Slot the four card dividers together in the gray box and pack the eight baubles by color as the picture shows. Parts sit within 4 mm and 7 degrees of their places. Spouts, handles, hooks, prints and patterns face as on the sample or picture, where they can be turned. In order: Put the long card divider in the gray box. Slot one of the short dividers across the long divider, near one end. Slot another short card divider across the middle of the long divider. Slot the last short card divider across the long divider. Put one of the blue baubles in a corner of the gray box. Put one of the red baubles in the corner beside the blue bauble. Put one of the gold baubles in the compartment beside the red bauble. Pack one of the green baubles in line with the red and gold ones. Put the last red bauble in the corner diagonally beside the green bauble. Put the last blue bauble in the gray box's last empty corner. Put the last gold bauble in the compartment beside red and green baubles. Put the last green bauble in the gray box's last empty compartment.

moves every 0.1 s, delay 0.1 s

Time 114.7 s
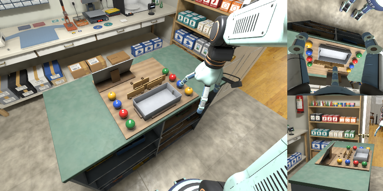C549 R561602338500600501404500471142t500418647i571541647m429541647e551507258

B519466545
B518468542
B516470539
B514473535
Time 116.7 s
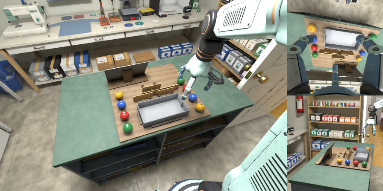C549 R550601353493600506404492526111t500434647i554531647m446531647e551508268

R475497533501537507500t500507500i490494500m510494500
R474497533500538508500t500508500i490494500m510494500
R474496533500537509500t500508500i491495500m509495500
R475496533499537509500t500508500i496498500m504498500
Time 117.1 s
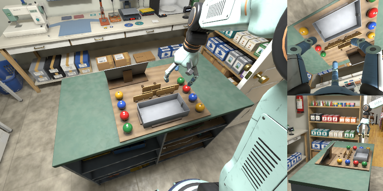C549 R540599366487599510429484568089t500442647i543525647m457525647e550511278

R475497533499537509500t500509500i496498500m504498500
R475497533498537510500t500509500m502499500
R475497533497536511500t500501500i495497499m505497499
R475497533497536511500t500510498i484490496m517490496
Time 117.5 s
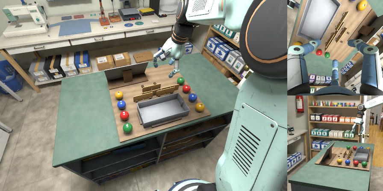C549 R527597382480597516485480597074t500453647i538522647m462522647e548516288

R474497533496536512500t500505499i495497499m505497499
R474496532496535512500t500502500i505503501m495503501
R475496533495536512500
R474497534494536513500
